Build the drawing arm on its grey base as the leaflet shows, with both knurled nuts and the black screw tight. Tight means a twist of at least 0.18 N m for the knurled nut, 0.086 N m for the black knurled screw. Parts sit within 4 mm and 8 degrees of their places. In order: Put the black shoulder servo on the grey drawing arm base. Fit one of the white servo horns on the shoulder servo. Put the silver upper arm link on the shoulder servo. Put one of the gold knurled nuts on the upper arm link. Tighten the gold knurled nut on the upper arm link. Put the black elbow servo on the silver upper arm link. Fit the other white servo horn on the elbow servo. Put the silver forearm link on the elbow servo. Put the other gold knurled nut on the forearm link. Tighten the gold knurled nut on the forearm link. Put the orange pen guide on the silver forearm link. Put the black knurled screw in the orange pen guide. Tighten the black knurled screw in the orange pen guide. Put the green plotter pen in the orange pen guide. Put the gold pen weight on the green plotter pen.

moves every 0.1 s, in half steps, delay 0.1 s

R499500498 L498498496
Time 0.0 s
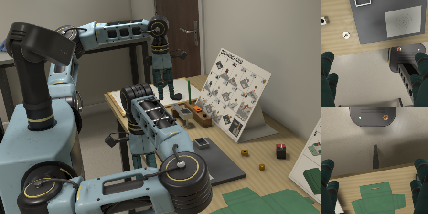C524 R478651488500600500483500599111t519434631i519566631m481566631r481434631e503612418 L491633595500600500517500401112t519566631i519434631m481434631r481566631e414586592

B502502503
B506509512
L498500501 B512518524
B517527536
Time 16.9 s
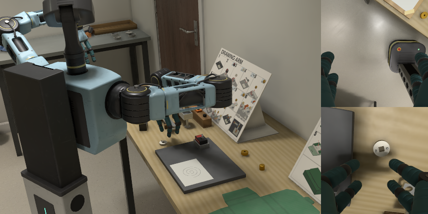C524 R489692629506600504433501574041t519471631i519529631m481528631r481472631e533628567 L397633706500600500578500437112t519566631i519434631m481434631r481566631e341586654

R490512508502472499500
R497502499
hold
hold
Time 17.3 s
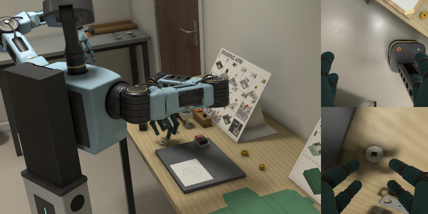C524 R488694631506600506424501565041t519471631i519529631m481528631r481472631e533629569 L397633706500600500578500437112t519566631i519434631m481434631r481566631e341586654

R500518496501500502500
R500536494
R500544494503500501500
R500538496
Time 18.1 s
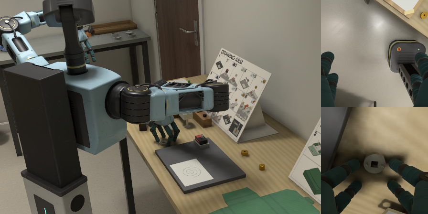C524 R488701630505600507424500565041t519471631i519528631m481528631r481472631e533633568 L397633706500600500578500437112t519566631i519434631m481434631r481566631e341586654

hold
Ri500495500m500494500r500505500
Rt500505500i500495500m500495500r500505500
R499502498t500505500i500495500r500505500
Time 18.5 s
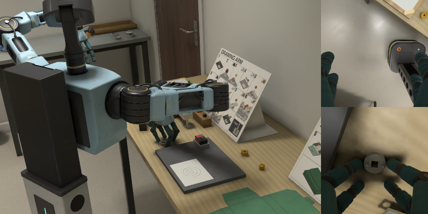C524 R488701630505600507424500565031t519476631i519524631m481521631r481478631e533633568 L397633706500600500578500437112t519566631i519434631m481434631r481566631e341586654

Rt500505500i500495500
Rt500502499i500495499m500495499r500503499
Rt500505498i500491497m500491497r500507498
hold
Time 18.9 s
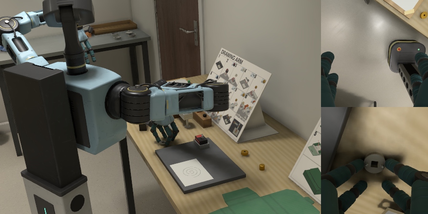C524 R488702630505600507424499565027t519478630i519522631m481515630r481483630e533633568 L397633706500600500578500437112t519566631i519434631m481434631r481566631e341586654

Rt500506499i500491498m500493498r500506499
Rt500505499i500491498m500497499r500503499
hold
hold
R510478494500502500500
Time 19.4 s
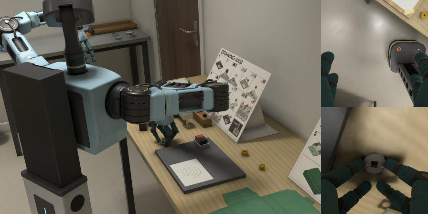C524 R488702630505600507424499565027t519479631i519522631m481510628r481488629e533633568 L397633706500600500578500437112t519566631i519434631m481434631r481566631e341586654

R523454488500506500500
R553434476500512500500
R580430462500518500500
R602430453500524500500e534460412
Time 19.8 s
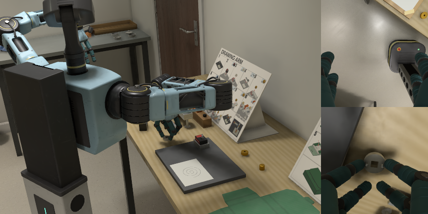C524 R496692627505600507428499570026t519479631i519522631m481510628r481488629e536628561 L397633706500600500578500437112t519566631i519434631m481434631r481566631e341586654

R613432448500530500500
R618438444497532499500
R616448440497534499500
R604468443497530499500
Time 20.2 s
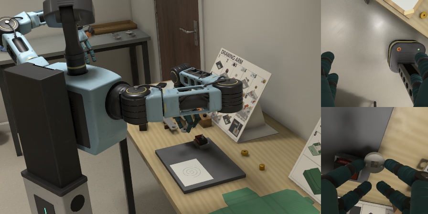C524 R516681618506600506442499582026t519479631i519522631m481510628r481488629e541623543 L397633706500600500578500437112t519566631i519434631m481434631r481566631e341586654

R588488450500526500500
R555498466
R525500483499508498500
hold
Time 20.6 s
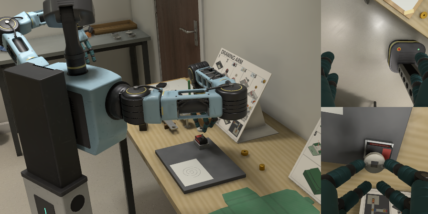C524 R528680611507600505452499588026t519479631i519522631m481510628r481488629e541623534 L397633706500600500578500437112t519566631i519434631m481434631r481566631e341586654

hold
hold
R499512498
R497524497
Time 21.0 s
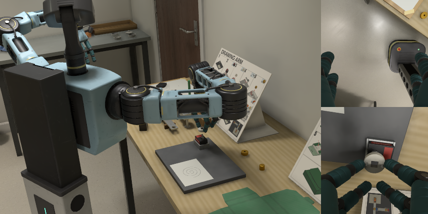C524 R528681611507600504453500588026t519479631i519522631m481510628r481488629e541623534 L397633706500600500578500437112t519566631i519434631m481434631r481566631e341586654

R497530497502500499500
R498528496
R498524496e500500500
R499520498
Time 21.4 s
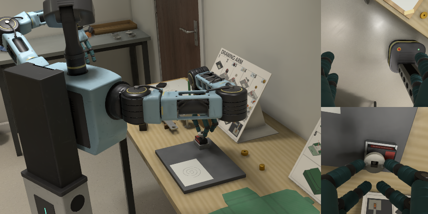C524 R527685611508600505453499588026t519479631i519522631m481510628r481488629e541624534 L397633706500600500578500437112t519566631i519434631m481434631r481566631e341586654

R499514498
R499514498
R499512498
R499510498
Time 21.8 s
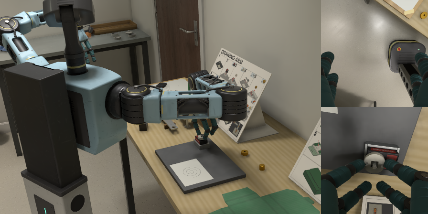C524 R527688611508600505453499588026t519479631i519522631m481510628r481488629e541625534 L397633706500600500578500437112t519566631i519434631m481434631r481566631e341586654

R499506498
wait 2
R501502497t500503500i500496499
Rt500501500i500501500
Rt500498500i500502500m500502500r500498500
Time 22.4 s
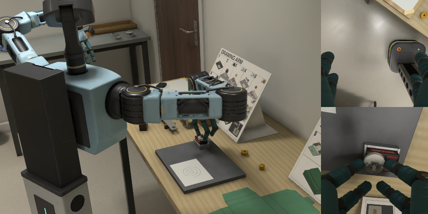C524 R527689611508600505453499588028t519478631i519522631m481510628r481488629e541625534 L397633706500600500578500437112t519566631i519434631m481434631r481566631e341586654

Rt500496500i500504500m500505500r500495500
Rt500493500i500507500m500513501r500489501
Rt500494500i500508500m500513502r500489502
Rt500498500i500508501m500511502r500490502
Rm500507501
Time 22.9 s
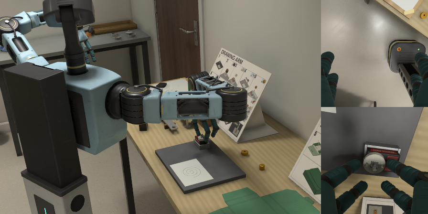C524 R527689611507600505453499588040t519471631i519528631m481523630r481477630e541625534 L397633706500600500578500437112t519566631i519434631m481434631r481566631e341586654

Ri500505501m500504501r500496501
hold
hold
R499480498t500494500i500511500m500507500r500493500
R497460503500496500500i500512500m500507500r500493500
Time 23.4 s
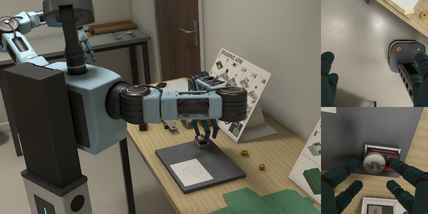C524 R527688611507600505453499588045t519471631i519532631m481528631r481472631e541625534 L397633706500600500578500437112t519566631i519434631m481434631r481566631e341586654

R491446521500482500500i500505500
R482448545498464501500i500498500
R473460574496442502500
R465472597494424502500i500496500
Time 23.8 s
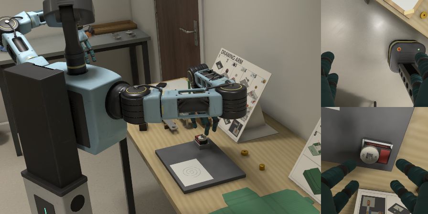C524 R525680616506600506441499580054t519466631i519537631m481533631r481467631e541622541 L397633706500600500578500437112t519566631i519434631m481434631r481566631e341586654

R460484612495414504500i500498500
R459490615497412503500e472496618
R460496617496412502500e459496619
R460498617498412501500e448498619
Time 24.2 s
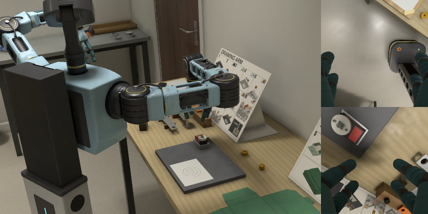C524 R519677636501600503408500540052t519466631i519535631m481533631r481467631e536621563 L397633706500600500578500437112t519566631i519434631m481434631r481566631e341586654

R460502617497412499500e433502619
R462508611497414499500e424504612
R469520596499424498500
R477532575499438498500
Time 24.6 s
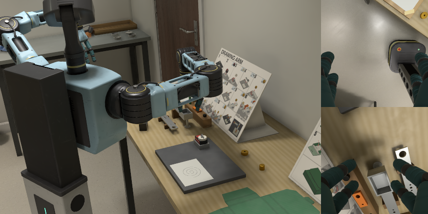C524 R511679659499600500402499482052t519466631i519535631m481533631r481467631e523622583 L397633707500600500578500437112t519566631i519434631m481434631r481566631e341586654

R488526544501462497500
hold
R501504502
hold
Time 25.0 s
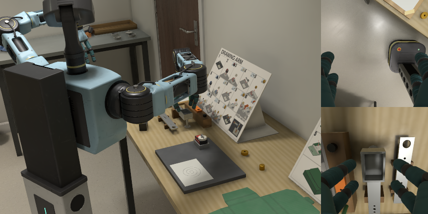C524 R509682665500600499406500465052t519466631i519535631m481533631r481467631e517624589 L397633706500600500578500437112t519566631i519434631m481434631r481566631e341586654

hold
R501518497502500499500
R502534495
R502542495
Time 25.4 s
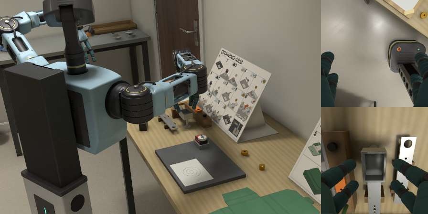C524 R510685665500600500406500465052t519466631i519535631m481533631r481467631e517625588 L397633706500600500578500437112t519566631i519434631m481434631r481566631e341586654

R502534495
R500520496
R500508496
hold
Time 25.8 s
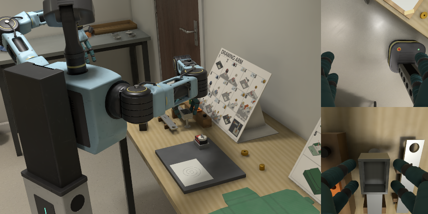C524 R510690665500600500406500465052t519466631i519535631m481533631r481467631e517628588 L397633706500600500578500437112t519566631i519434631m481434631r481566631e341586654

Rt500506500i500494500m500494500r500506500
Rt500502500i500496500m500496500r500504500
Rt500511498i500483497m500484497r500517497
Rt500505500i500495500m500495500r500505500
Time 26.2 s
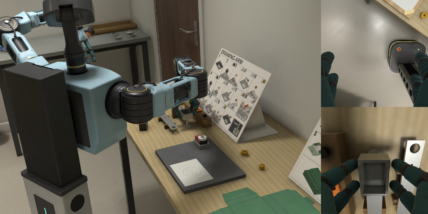C524 R510690665500600500406500465041t519471631i519529631m481528631r481472631e517628588 L397633706500600500578500437112t519566631i519434631m481434631r481566631e341586654

Rt500504500i500495500m500500501r500499500
Rt500506499i500489498m500489498r500512498
Rt500516495i500474491m500473491r500527491
Rt500524491i500463483m500463483r500538483
Rt500522492i500466484m500466484r500535484
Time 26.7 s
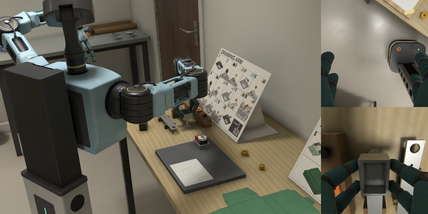C524 R510690665500600500406500465034t519474630i519525631m481525631r481474631e517628588 L397633706500600500578500437112t519566631i519434631m481434631r481566631e341586654

Rt500520493i500468486m500468486r500533486
Rt500519494i500469487m500469487r500531487
Rt500518494i500470487m500470487r500530487
Ri500471488m500471488r500529488
Rt500517494
R500494496
R504476483
R506454463t500517495
R513440427e561468438
R519436395e577466409
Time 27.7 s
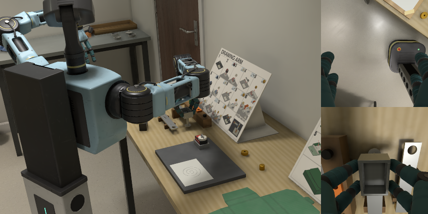C524 R511685661501600501406501465035t519474630i519525631m481525631r481474631e523625583 L397633707500600500578500437112t519566631i519434631m481434631r481566631e341586654

R524436371501500502500e579470389
R527438358e571474375
R530442355e558478369
R535446355e543482371
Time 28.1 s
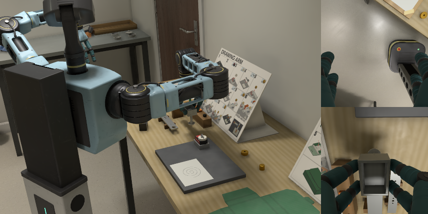C524 R516673636501600503406502465034t519474630i519525631m481525631r481474631e537619561 L397633706500600500578500437112t519566631i519434631m481434631r481566631e341586654

R538456354496502502500e531486363
R540468353
R537492350
R530512349
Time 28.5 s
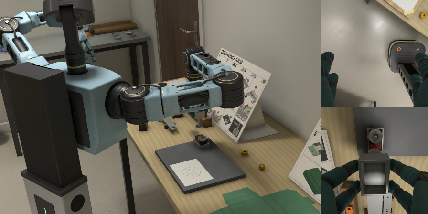C524 R522667613501600503406502466034t519474630i519525631m481525631r481474631e541618535 L397633706500600500578500437112t519566631i519434631m481434631r481566631e341586654

R525532348498500501500
R521542354
R516550374
R512550399
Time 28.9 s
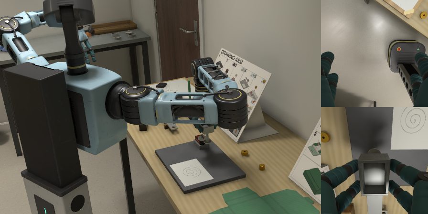C524 R527674585501600503406502466034t519474630i519525631m481525631r481474631e535622507 L397633706500600500578500437112t519566631i519434631m481434631r481566631e341586654

R506536437
hold
hold
hold
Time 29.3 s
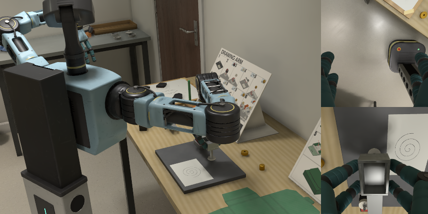C524 R528679577500600502406501466034t519474630i519525631m481525631r481474631e530622500 L397633706500600500578500437112t519566631i519434631m481434631r481566631e341586654

hold
R514504503
R528508505
R536514509499500503500
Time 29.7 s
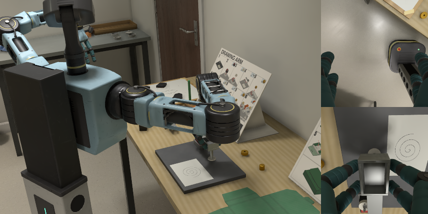C524 R529679577500600502406501466034t519474630i519525631m481525631r481474631e531622500 L397633706500600500578500437112t519566631i519434631m481434631r481566631e341586654

R532514508
R519514505
R509512501
R501512497
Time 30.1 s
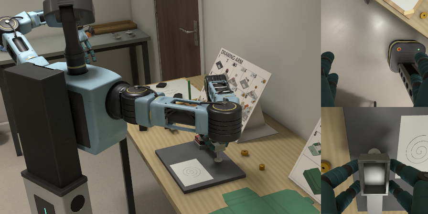C524 R534682579499600501406499466034t519474630i519525631m481525631r481474631e532623502 L397633706500600500578500437112t519566631i519434631m481434631r481566631e341586654

R499512498
R499512498
R500514500
R503514501500498500500
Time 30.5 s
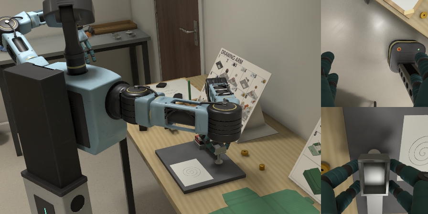C524 R535685579499600501406499466035t519474630i519525631m481525631r481474631e532623502 L397633706500600500578500437112t519566631i519434631m481434631r481566631e341586654

R505512502500494500500
hold
R502502499
Rm500470487r500530487
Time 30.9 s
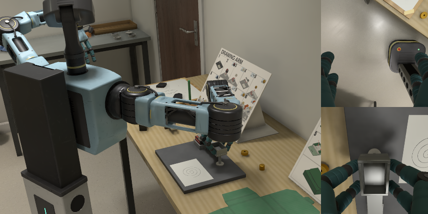C524 R535686579499600501407499464035t519474630i519525631m481525631r481474631e532623503 L397633706500600500578500437112t519566631i519434631m481434631r481566631e341586654

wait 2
Rt500509498i500485495m500484495r500516495
Rt500499500i500499500m500500501r500499500
Rt500498500i500502500m500502500r500498500
Rt500496500i500504500m500504500r500496500
Rt500494500i500506500m500506499r500494500
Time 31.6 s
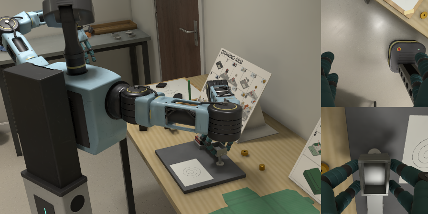C524 R535686579499600501407499464039t519472630i519528631m481528631r481472631e532623503 L397633706500600500578500437112t519566631i519434631m481434631r481566631e341586654

Rt500495501i500506500m500506500
Rt500497501i500504500m500503500
Ri500501500
hold
